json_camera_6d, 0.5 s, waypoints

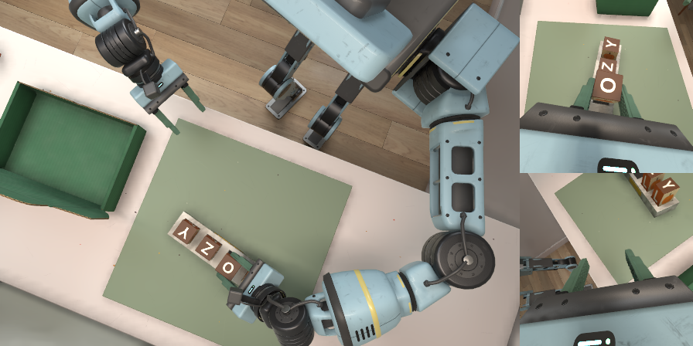R -163 -124 897, 48 59 65, -73 68 -7, 66. L -65 204 867, -59 -31 75, 58 -80 12, 41. Base. Camera 1839, 0 -11 -99
{"right": {"position": [-0.163, -0.124, 0.897], "rotation": [0.482, 0.437, -0.760, -0.731, 0.679, -0.073], "gripper": 0.066}, "left": {"position": [-0.065, 0.204, 0.867], "rotation": [-0.563, -0.509, -0.651, 0.582, -0.804, 0.125], "gripper": 0.041}, "base": [0.000, 0.000, 0.000]}

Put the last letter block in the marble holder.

{"right": {"position": [-0.163, -0.125, 0.897], "rotation": [0.491, 0.429, -0.758, -0.727, 0.682, -0.085], "gripper": 0.066}, "left": {"position": [-0.066, 0.207, 0.878], "rotation": [-0.581, -0.485, -0.654, 0.575, -0.813, 0.093], "gripper": 0.031}, "base": [-0.001, 0.000, 0.000]}
